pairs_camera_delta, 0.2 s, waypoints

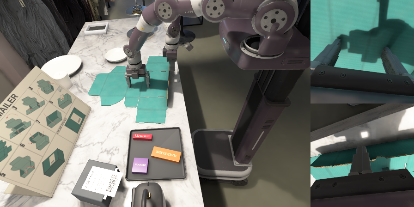R 91 -188 977, 7 69 72, -10 73 -68, 0. L -88 -101 998, 8 68 72, 99 1 -13, 94. Base. Camera 663, -8 -68 -73

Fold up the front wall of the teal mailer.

R: position x=+17 y=-29 z=-16 rotation rx=+0.9 ry=+7.5 rz=+7.5 grip=+17 | L: position x=+16 y=-21 z=-51 rotation rx=+0.0 ry=-0.1 rz=+0.3 grip=-9 | base forward=+0 left=+0 turn_left=+0.0
